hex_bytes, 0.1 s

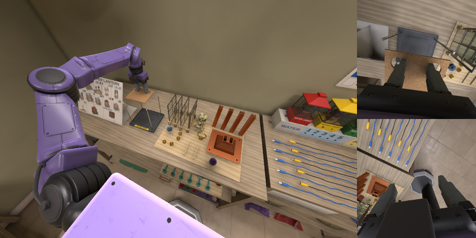R 611 293 81, 0 100 0, 32 0 -95, 94. L -220 444 598, 0 100 1, 94 1 -35, 44. Base. Head 26 50. Camera 693, 0 77 64, 100 0 0

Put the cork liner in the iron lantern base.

8008008008008008000007F97FC8298008008008E4800800800800800
